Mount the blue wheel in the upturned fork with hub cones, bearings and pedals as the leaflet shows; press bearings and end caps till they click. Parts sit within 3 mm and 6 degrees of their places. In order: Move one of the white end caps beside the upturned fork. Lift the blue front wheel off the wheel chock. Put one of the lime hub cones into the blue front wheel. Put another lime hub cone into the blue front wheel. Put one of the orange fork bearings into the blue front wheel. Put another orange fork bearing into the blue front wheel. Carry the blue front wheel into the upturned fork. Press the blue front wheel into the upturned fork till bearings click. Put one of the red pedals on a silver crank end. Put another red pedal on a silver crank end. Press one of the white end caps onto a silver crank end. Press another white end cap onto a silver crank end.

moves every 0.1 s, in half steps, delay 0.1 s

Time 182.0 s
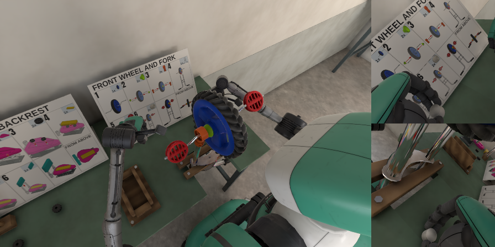C557 R528694370500600500434500425016t515530625i524561626m506562625r490540566l479539560e612664353 L468657335513599501514499401013t515468624i524439625m506441625r490457556l478458551e462652238

Rt501517494i499494497m500494497r500500497l501500497
Rt503522492i498490496m499490496
Rr500500497l501501497
Ri498489497m499489496r500500497l501500497
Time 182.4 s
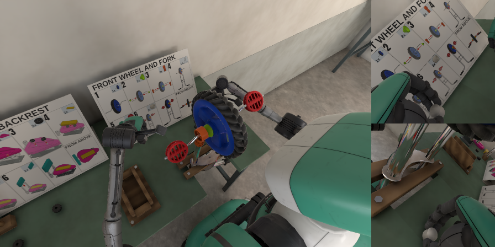C557 R527694370500600500434500425013t515534624i523560625m506562625r490540563l479539557e612664353 L468657335513599501514499401013t515468624i524439625m506441625r490457556l478458551e462652238

Rt502518494
Rr500500497l500500498
R500496500r500500497l500500498
R500484500
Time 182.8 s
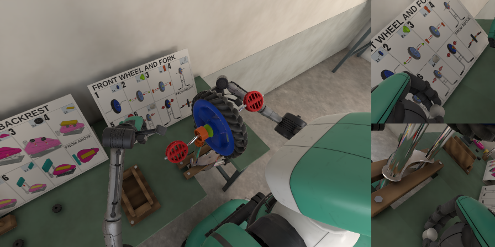C557 R528694370500600500434500425013t516533624i523560625m505561625r490540560l479539555e612664353 L468657335513599501514499401013t515468624i524439625m506441625r490457556l478458551e462652238

R502468499498500501500t502519493m500491496r500501498l500501498
R509462501493506498500
R516466505488512496500
R526478508481520494500r499501499l500501499
